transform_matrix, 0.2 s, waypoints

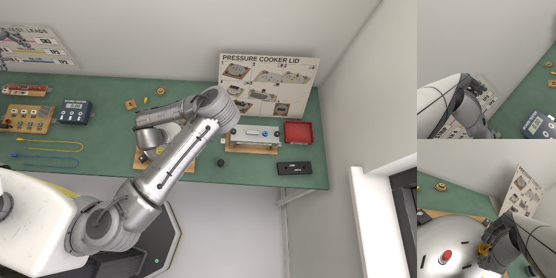R 490 -165 71, 0 -1 -100, 92 -38 0, 32, tips 15 26 134, 26 74 135, 7 75 135, -11 44 71. L 505 436 359, 0 0 -100, -100 0 0, 104, tips 9 10 133, 25 -112 135, 7 -113 135, -11 -113 131. Base. Camera 149 -454 1084, 35 13 -93, 33 -95 -1
right matrix: 0.384 0.923 -0.001 0.490 0.923 -0.384 -0.005 -0.165 -0.005 0.001 -1.000 0.071; gripper: 0.032; thumb: 0.015 0.026 0.134; index: 0.026 0.074 0.135; middle: 0.007 0.075 0.135; ring: -0.011 0.044 0.071
left matrix: 0.000 -1.000 -0.002 0.505 -1.000 0.000 -0.002 0.436 0.002 0.002 -1.000 0.359; gripper: 0.104; thumb: 0.009 0.010 0.133; index: 0.025 -0.112 0.135; middle: 0.007 -0.113 0.135; ring: -0.011 -0.113 0.131
base: 0.000 0.000 0.000

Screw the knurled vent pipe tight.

right matrix: -0.014 1.000 -0.002 0.489 1.000 0.014 -0.002 -0.165 -0.002 -0.002 -1.000 0.070; gripper: 0.033
left matrix: 0.000 -1.000 -0.002 0.505 -1.000 0.000 -0.001 0.436 0.001 0.002 -1.000 0.359
